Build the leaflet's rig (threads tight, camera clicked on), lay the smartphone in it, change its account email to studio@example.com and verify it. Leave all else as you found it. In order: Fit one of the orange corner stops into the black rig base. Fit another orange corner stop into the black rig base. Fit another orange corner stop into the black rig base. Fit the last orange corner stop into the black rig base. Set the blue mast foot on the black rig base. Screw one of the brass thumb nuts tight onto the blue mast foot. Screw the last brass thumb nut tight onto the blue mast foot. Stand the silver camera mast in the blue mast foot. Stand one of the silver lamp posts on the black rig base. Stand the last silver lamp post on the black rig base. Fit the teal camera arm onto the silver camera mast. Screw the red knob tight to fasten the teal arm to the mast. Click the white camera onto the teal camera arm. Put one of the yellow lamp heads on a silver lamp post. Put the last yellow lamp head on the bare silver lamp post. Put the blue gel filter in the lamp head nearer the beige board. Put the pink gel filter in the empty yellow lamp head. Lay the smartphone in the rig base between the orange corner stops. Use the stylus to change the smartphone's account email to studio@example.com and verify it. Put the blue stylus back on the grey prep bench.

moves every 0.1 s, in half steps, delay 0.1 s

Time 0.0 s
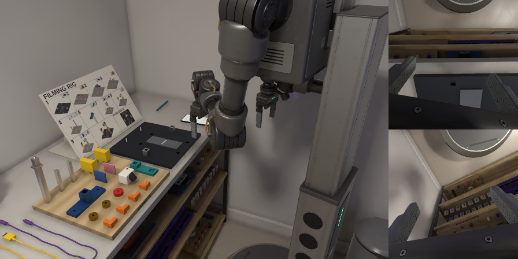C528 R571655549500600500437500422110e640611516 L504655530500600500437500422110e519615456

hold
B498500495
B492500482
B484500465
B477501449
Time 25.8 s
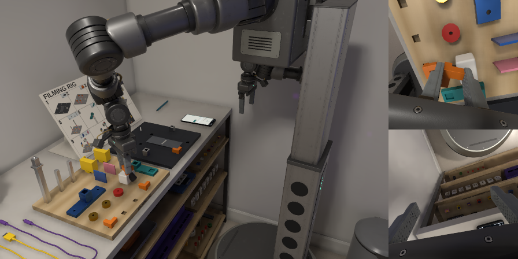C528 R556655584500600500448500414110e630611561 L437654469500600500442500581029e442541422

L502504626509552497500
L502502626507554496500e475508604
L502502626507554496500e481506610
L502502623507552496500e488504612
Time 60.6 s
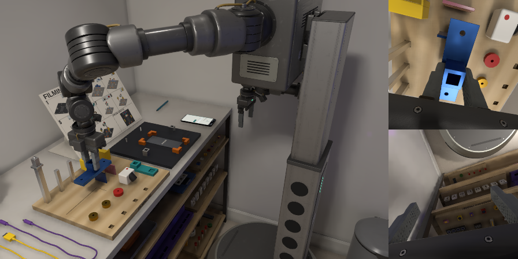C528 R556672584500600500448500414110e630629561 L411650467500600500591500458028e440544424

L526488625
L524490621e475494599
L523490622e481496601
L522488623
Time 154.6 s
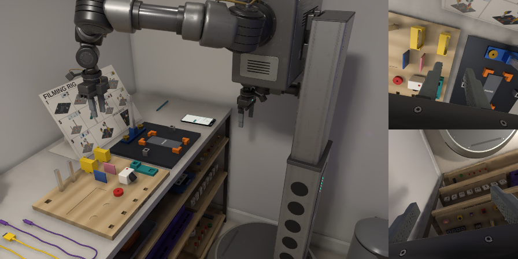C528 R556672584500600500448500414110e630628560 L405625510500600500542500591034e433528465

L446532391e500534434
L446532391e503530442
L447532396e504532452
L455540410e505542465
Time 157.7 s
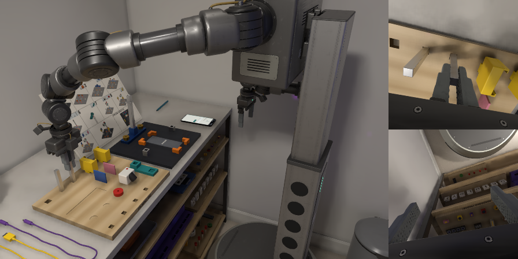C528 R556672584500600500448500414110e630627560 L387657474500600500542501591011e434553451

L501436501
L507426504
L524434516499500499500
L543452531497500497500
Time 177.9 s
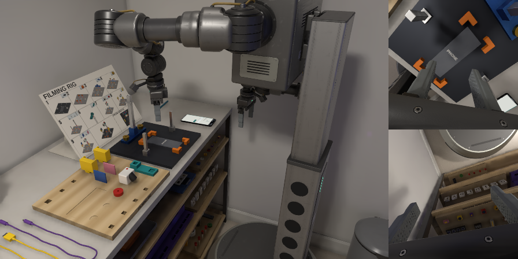C528 R556672584500600500448500414110e630629561 L456641534500600500477500597052e436544487

L454514386500430500500
L454512386500430500500
L454512389500430500500
L460516400500438500500
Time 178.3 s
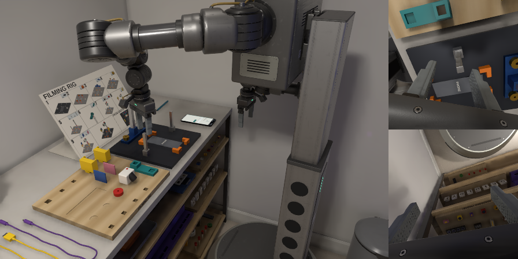C528 R556672584500600500448500414110e630628561 L446643509500600500431500573052e433547460

L466526416499448499500e512506417
L476546440499462499500
L484562466499476501500
L493564484
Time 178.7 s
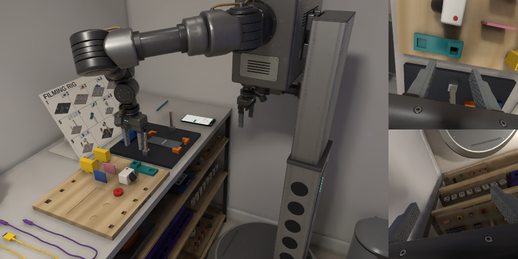C528 R556672584500600500448500414110e630628561 L440651493501600500411501545052e435550442

L499550496
L500526500
hold
hold
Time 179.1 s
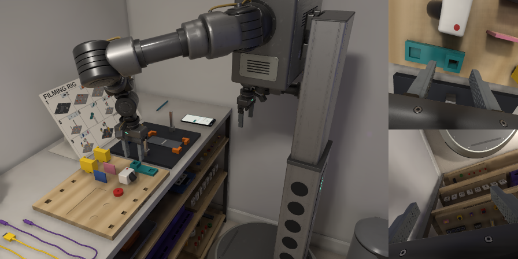C528 R556672584500600500448500414110e630628561 L439660492500600500410500543052e436556442

L501502501
L501520501
L501536501
L500542500
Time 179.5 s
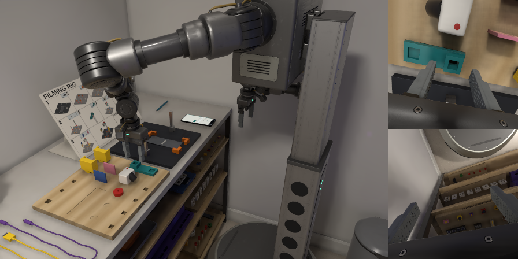C528 R556672584500600500448500414110e630628561 L439663492500600500410500543052e436557442

L500536500
L500522500
hold
hold
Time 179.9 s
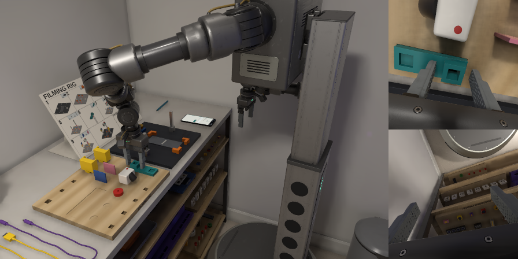C528 R556672584500600500448500414110e630628561 L439669492500600500410500543052e437562444

L500498500500498500460
L500498500500498500460
L500500500500500500460
hold
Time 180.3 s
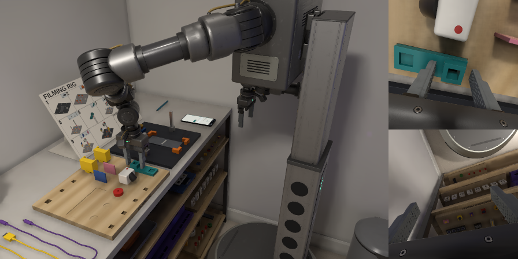C528 R556672584500600500448500414110e630628561 L439669492500600500409500542052e437562444

hold
L501498499500500500460
L501498499500500500468
L500500500
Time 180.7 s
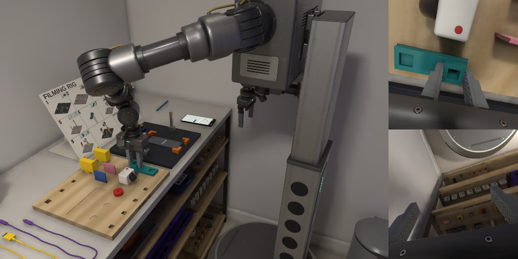C528 R556672584500600500448500414110e630628561 L439669492500600500409500542029e437562444

hold
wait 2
L500476500
L501450501
L498428510e492454500
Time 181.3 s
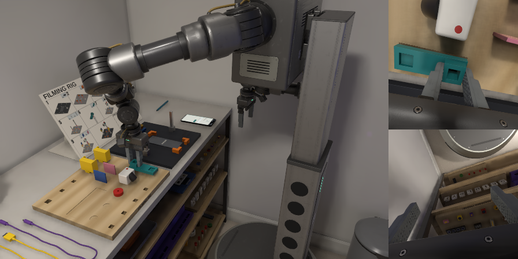C528 R556672584500600500448500414110e630628561 L439666492500600500410500543029e436561443

L497418523499500499500e488446514
L491420548e486452544
L486426575496500499500e484454570
L483432589494500497500
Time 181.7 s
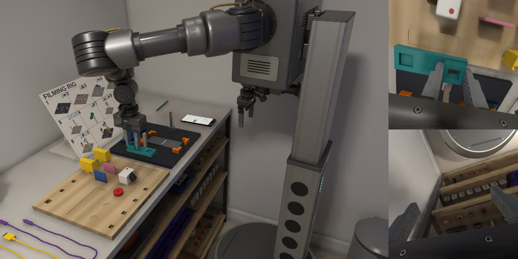C528 R556672584500600500448500414110e630628561 L438649499500600499410501543029e434551446

L481432593
L483432592496500499500e497440595
L483430592496500499500e504432599
L484430590496500499500e514430601
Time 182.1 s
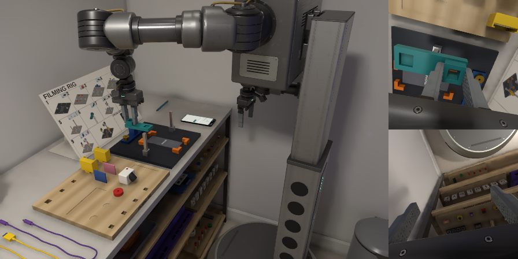C528 R556672584500600500448500414110e630628561 L434635519502600496410503543029e432541465

L483432592496500499500e521440599
L481432593496500499500e529440600
L483434589496500499500e536444598
L483434583497500500500e539452590
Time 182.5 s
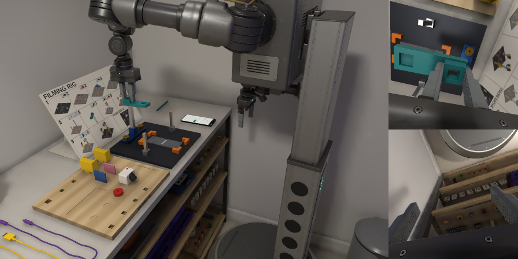C528 R556672584500600500448500414110e630628561 L430620539504600493410506542029e437527486

L486444575
L489472558497500500500
L491498542
L494522523
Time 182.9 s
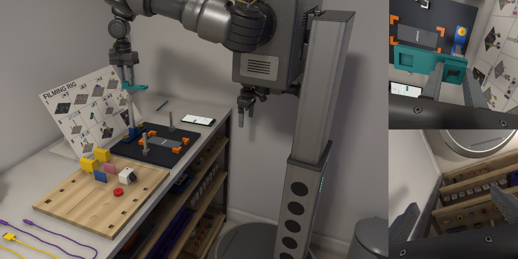C528 R556672584500600500448500414110e630628561 L428611553504599490410508542029e445521504

L497532508
L499524501
hold
hold
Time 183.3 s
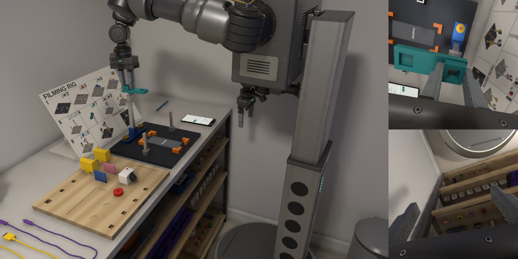C528 R556672584500600500448500414110e630628561 L427616555504599490410508542029e446525508

hold
hold
L500500500
L501504499
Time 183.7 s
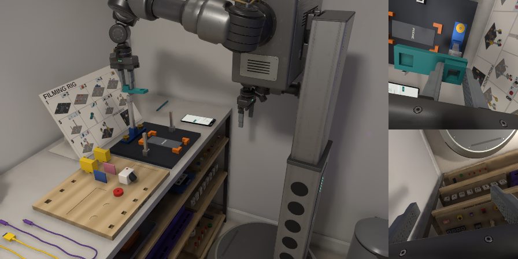C528 R556672584500600500448500414110e630628561 L427616555504599490410507542029e446525508

L501510499
L500512500
L500512500497498500500
L500510500
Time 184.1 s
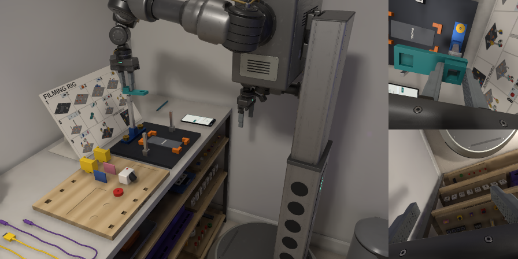C528 R556672584500600500448500414110e630628561 L427618555504599490409507542029e446526508

L500510500500500500500
L500508500
hold
L500502497
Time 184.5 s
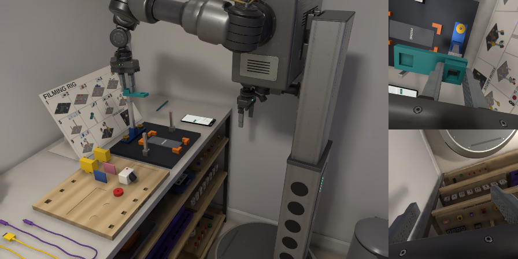C528 R556672584500600500448500414110e630628561 L427620555504599490409508542029e446528509

L503502494
L504500490
L504500490
L503502489
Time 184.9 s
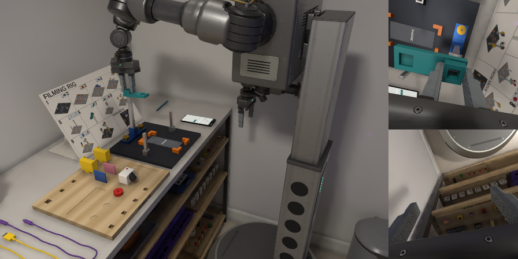C528 R556672584500600500448500414110e630628561 L428620554503599490409507541029e446528508

L504500490
L506500489
L504502490500500500500
L503504492501500501500
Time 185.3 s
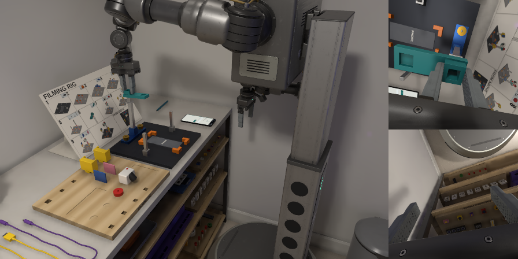C528 R556673585500600500448500415110e630628561 L428620553503600491409506542029e444527505

L501508496504500501500
L500510500507500502500
L500510503507500502500
L498510507507500502500
